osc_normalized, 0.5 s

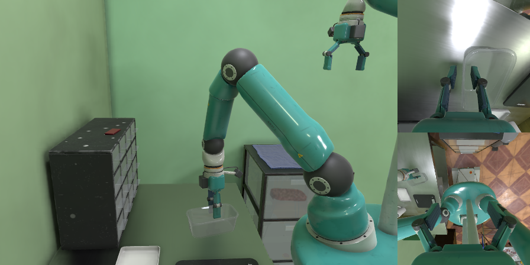R 302 35 508, 0 0 -100, 0 -100 0, 96. L 304 422 39, -11 -3 -99, -97 -21 12, 31. Camera -507 580 540, 96 -12 -26, -12 -99 2

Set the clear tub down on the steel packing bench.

[0.000, 0.000, 0.000, 0.000, 0.000, 0.000, -1.00, 0.031, 0.010, 0.287, 0.000, 0.000, 0.000, -0.21]
